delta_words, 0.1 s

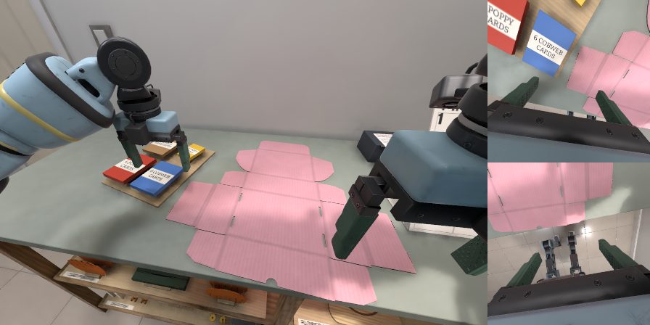R 162 177 87, 0 100 0, 99 0 -12, 110. L -193 250 328, 0 100 0, 99 0 -12, 110. Base. Camera 380, 0 60 80, 100 0 0

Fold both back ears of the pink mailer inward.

R right 0 L right 0 B505509492
